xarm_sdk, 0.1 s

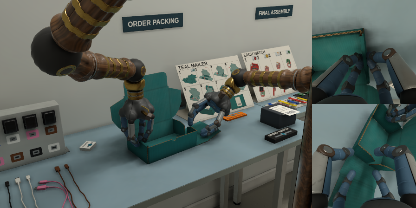R 636 -158 67, 5 77 -64, 100 -7 -1, 76, tips 0 -48 179, 48 0 179, 0 48 179, -48 0 179. L 653 114 69, 2 -2 -100, -67 74 -3, 9, tips 0 18 177, 8 -2 180, -1 -10 179, -11 10 175. Base. Camera -293 558 590, 82 -46 -34, -50 -87 -4
right.set_servo_cartesian([636.1, -157.9, 67.0, -179.1, -50.3, 85.4])
right.set_gripper_position(332)
right.move_thumb(0.0, -47.5, 179.1)
right.move_index(47.8, 0.0, 179.0)
right.move_middle(-0.2, 48.3, 179.1)
right.move_ring(-47.8, 0.1, 179.1)
left.set_servo_cartesian([652.6, 114.1, 68.7, -178.3, 0.4, -138.1])
left.set_gripper_position(39)
left.move_thumb(0.0, 18.3, 176.7)
left.move_index(8.5, -2.5, 179.7)
left.move_middle(-1.2, -10.4, 179.0)
left.move_ring(-10.9, 10.2, 175.4)
base.move(0.0, 0.0, 0.0)

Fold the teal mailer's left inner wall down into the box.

right.set_servo_cartesian([636.7, -157.8, 66.6, -179.1, -50.3, 85.4])
right.set_gripper_position(331)
right.move_index(47.9, 0.0, 178.9)
right.move_middle(-0.2, 48.4, 179.1)
right.move_ring(-48.0, 0.0, 179.1)
left.set_servo_cartesian([651.4, 113.3, 55.0, -181.6, 2.8, -137.8])
left.set_gripper_position(0)
left.move_thumb(0.0, -10.8, 156.3)
left.move_index(-39.5, 0.4, 137.1)
left.move_middle(-0.2, 36.2, 138.4)
left.move_ring(27.8, 0.0, 142.4)
base.move(0.1, 0.0, 0.0)
